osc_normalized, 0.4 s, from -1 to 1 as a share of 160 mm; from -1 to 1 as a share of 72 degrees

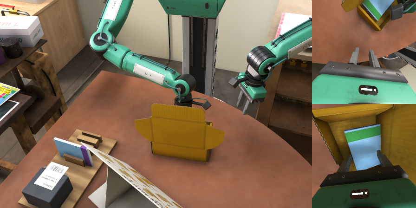R 581 67 58, 30 2 -95, 95 7 30, 80. L 532 282 202, 2 -17 -99, -83 -56 8, 32. Base. Camera 1429 283 1011, -70 -26 -67, -29 96 -7

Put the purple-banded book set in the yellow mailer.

[-0.075, -0.003, 0.107, -0.008, 0.126, -0.001, -0.45, 0.000, 0.000, 0.000, 0.000, 0.000, 0.000, 0.42, 0.000, 0.000, 0.000]
